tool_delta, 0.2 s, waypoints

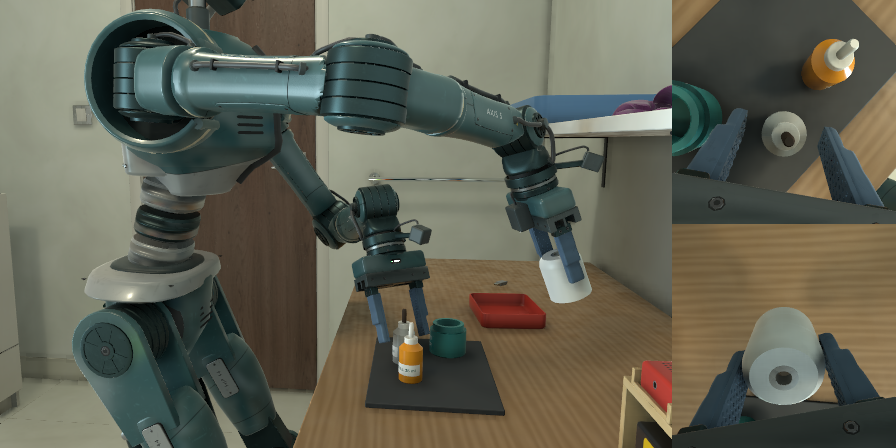R 325 181 805, 37 93 4, 13 -1 -99, 57. L 104 292 854, 19 91 -37, -91 2 -41, 60. Base. Camera 1129, 0 14 99, 100 0 0

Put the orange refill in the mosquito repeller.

R500500500500500500490 L510500480500500500506 B500500500
